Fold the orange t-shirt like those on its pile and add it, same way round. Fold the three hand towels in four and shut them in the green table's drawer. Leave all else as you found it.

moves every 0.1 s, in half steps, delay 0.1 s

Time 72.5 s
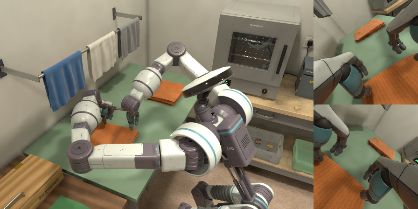C534 R464766577499600493517507598037t521530653i530587654m506587654e529669632 L421766591498600493468493406037t522471653i530414655m506414654e419715459

R500536500 L499534502
R502532501 L500528500
R500524500 L500524500
R500520500 L500520500
R500516500 L500514500
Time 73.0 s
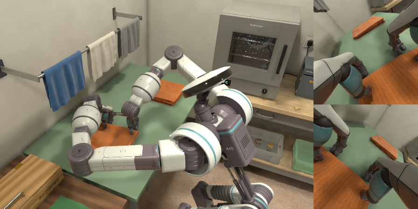C534 R463774577499600493517507598037t521530653i530587654m506587654e527674632 L421774591498600493468493406037t522471653i530414655m506414654e419719459

R500512500 L500510500
Rt500500501
hold
hold
hold
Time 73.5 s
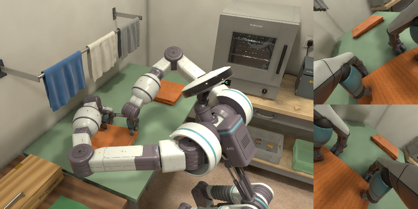C534 R463776577498600493517507598036t521531653i530587654m506587654e526675633 L421776591497600493468493406036t521471653i530414655m506414654e419720459

Rt501499500
Rt501502500i500499500m500498500 Lt500499500i500502500m500501500
R501508498t500505500i500496500m500495500 L498506499t500496500i500506500m500504500
R500508496500500500500i500496500 L499506497500500500500e499494497
Rt500505500i500496500m500495500 L497504497t500496500i500506500m500504500
R501508498t500504500i500496500m500495500 L497504497498500499500t500496500i500506500m500504500
R499508497501500498500t500504500i500496500m500495500 L498506495t500496500i500506500m500504500
